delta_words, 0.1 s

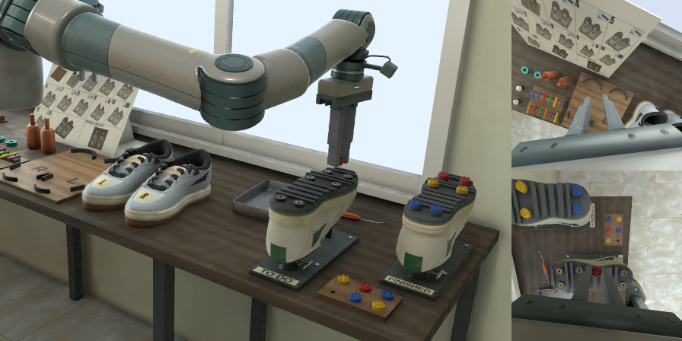R 190 386 1189, 0 100 0, -67 0 -74, 22. L -478 378 1819, 0 100 -1, 100 0 -4, 28. Base. Camera 637, 2 33 94, 100 -6 0

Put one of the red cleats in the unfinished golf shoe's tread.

R right 1 away 54 ccw 30 close 22 L right 0 B500500500
